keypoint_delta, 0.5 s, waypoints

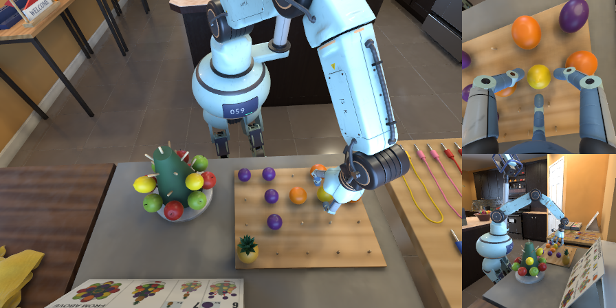R 240 599 300, -1 96 28, 68 21 -70, 55, tips 0 -36 146, 31 18 146, -31 18 146. Base. Camera 1426, -6 80 60, 100 7 0

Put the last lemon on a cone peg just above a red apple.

R500514505500501499500500499t500500500i500500500m500501500 B500500500
